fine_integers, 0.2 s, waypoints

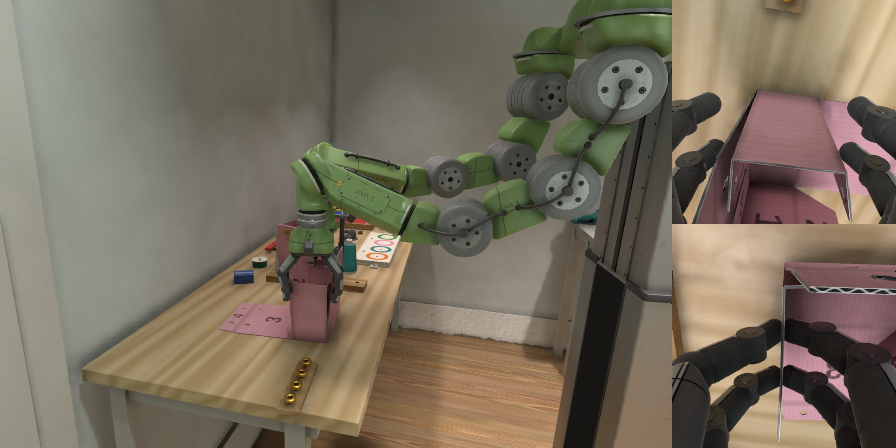R 591 -47 125, 0 0 -100, -3 100 0, 0, tips 19 -6 145, 18 5 146, -18 3 145, -18 -8 145. L 576 127 118, 0 0 -100, 99 11 0, 84, tips 18 50 147, 18 -50 147, -18 -50 147, -18 50 147. Base. Camera 403 958 487, 14 -96 -25, -99 -15 2
59075,-4722,12520,-530,31397,-73,0,1852,-576,14511,1842,511,14557,-1843,325,14546,-1842,-775,14509,57642,12742,11775,-20959,-23401,0,8387,1811,4994,14668,1842,-4993,14655,-1842,-5023,14670,-1842,5005,14668,0,0,0

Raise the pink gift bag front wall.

59011,-4802,12140,-630,31404,-44,20,1851,2381,12478,1842,-3615,11378,-1842,-3572,11546,-1842,3324,11123,58183,12365,11837,-21867,-22544,30,8403,1814,5002,14665,1842,-5024,14654,-1842,-4943,14714,-1842,5015,14668,9,7,-2
